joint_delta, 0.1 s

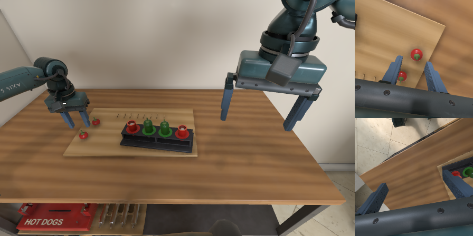R joints 114 27 -88 104 -66 97 -101, 387 -66 273, 0 0 -100, 0 100 0, 110. L joints 76 74 -78 86 -93 89 -147, 446 480 80, -1 -1 -100, -36 93 0, 45. Torso joints 383. Base. Camera 111 22 481, 74 19 -65, 25 -97 0

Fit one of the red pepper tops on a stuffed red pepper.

L490505497492498486487500 B500500500
